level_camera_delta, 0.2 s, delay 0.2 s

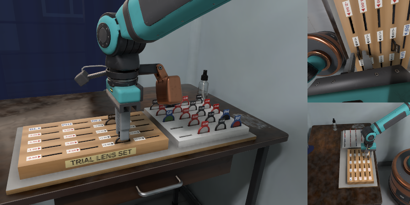R -63 268 507, 0 100 0, -41 0 91, 22. Camera 338, 2 35 94, 100 -4 0

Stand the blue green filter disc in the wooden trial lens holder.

R503482504500500500500
